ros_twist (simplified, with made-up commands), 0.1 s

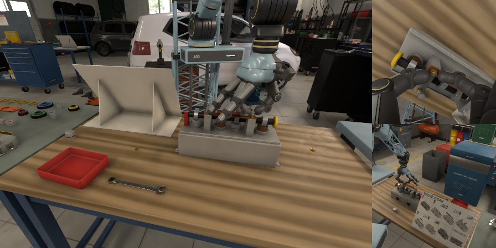R 768 -22 165, 1 0 -100, 11 -99 0, 13, tips 0 -19 158, 30 125 157, 0 17 160, -30 124 157. Base. Camera 1221 -312 394, -87 16 -47, 18 98 0

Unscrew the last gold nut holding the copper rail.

twist: {linear: {x: 0.000, y: 0.000, z: 0.000}, angular: {x: 0.00, y: 0.00, z: 0.00}}
gripper: {position: 0.010}
thumb: {thumb_x: 0.000, thumb_y: 0.000, thumb_z: 0.000}
index: {index_x: 0.000, index_y: 0.000, index_z: 0.000}
middle: {middle_x: 0.000, middle_y: -0.001, middle_z: -0.010}
ring: {ring_x: 0.000, ring_y: 0.000, ring_z: 0.000}
cmd_vel: {linear: {x: 0.000, y: 0.000}, angular: {z: 0.00}}
